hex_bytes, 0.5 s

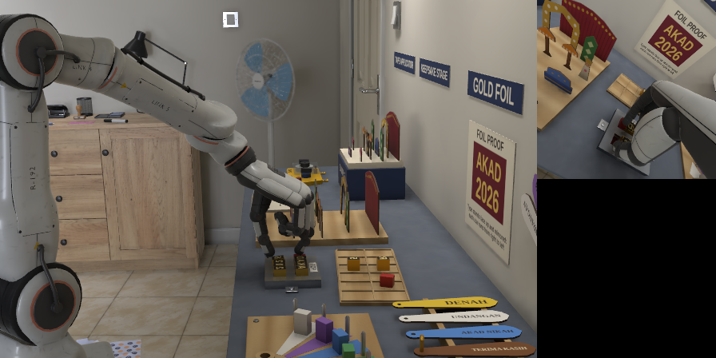R 22 449 1272, 1 100 4, 100 -1 2, 22, tips 22 34 177, 22 93 177, 9 62 105, -14 57 93, -31 56 85. Base. Camera 1298, -1 23 97, 100 3 0

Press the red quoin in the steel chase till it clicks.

83E7F4721800800800C2A8008008007EF854802800800800800800800800800800800800800
